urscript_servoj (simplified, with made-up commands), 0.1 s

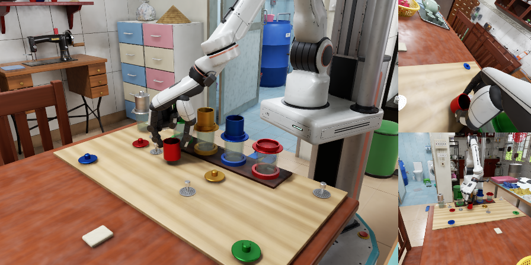R joints -16 16 120 -69 38 88, 615 67 823, 0 0 -100, 82 -57 0, 25, tips 22 34 176, 21 100 177, 9 61 95, -14 58 85, -30 58 76. Torso joints 434. Camera 902 832 1189, -41 -83 -38, -90 44 -1
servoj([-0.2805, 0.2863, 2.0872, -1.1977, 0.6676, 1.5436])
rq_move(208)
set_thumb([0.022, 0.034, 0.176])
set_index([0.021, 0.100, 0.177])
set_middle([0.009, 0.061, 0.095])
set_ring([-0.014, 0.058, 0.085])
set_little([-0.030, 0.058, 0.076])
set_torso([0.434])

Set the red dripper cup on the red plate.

servoj([-0.2867, 0.2177, 2.0692, -1.1081, 0.7291, 1.4022])
rq_move(236)
set_thumb([0.022, 0.045, 0.174])
set_index([0.023, 0.089, 0.175])
set_middle([0.009, 0.062, 0.091])
set_ring([-0.015, 0.059, 0.081])
set_little([-0.030, 0.059, 0.074])
